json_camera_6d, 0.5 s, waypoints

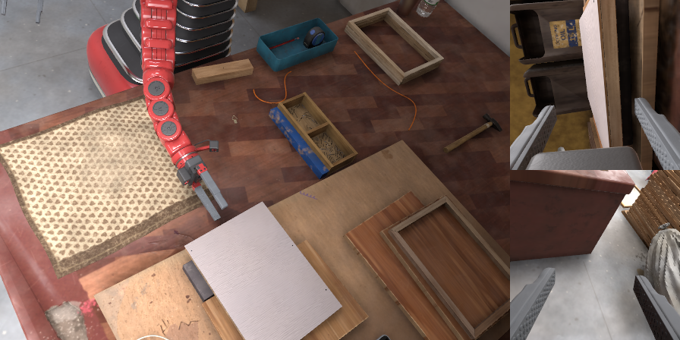R -705 -467 1299, -12 99 1, -88 -11 -47, 80. L -89 97 1053, 54 81 -22, -27 41 87, 80. Camera 1042, 19 -53 -83
{"right": {"position": [-0.705, -0.467, 1.299], "rotation": [0.468, 0.064, -0.882, -0.875, -0.107, -0.472], "gripper": 0.080}, "left": {"position": [-0.089, 0.097, 1.053], "rotation": [-0.796, 0.417, -0.439, -0.265, 0.412, 0.872], "gripper": 0.080}}

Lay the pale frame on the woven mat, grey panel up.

{"right": {"position": [-0.706, -0.467, 1.299], "rotation": [0.468, 0.064, -0.882, -0.875, -0.107, -0.472], "gripper": 0.080}, "left": {"position": [-0.058, 0.140, 1.038], "rotation": [-0.796, 0.410, -0.444, -0.277, 0.405, 0.871], "gripper": 0.080}}
